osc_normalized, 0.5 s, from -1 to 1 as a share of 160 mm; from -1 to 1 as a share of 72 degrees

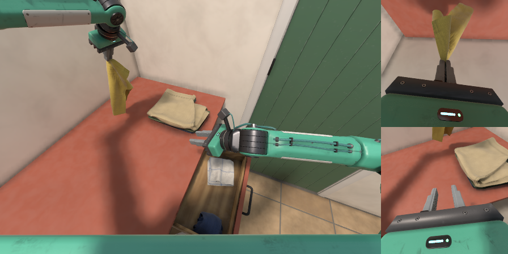R 483 -22 993, 46 73 -50, 84 -54 0, 33. L 745 325 1177, 35 46 -82, -81 58 -2, 2. Base. Head 0 48. Camera 135 0 1444, 67 0 -75, 0 -100 0

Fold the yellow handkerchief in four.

[0.000, 0.002, 0.000, 0.000, 0.000, 0.000, 0.40, -0.536, -0.072, 0.240, -0.054, 0.022, 0.231, 1.00, 0.000, 0.000, 0.000, 0.000, 0.000]
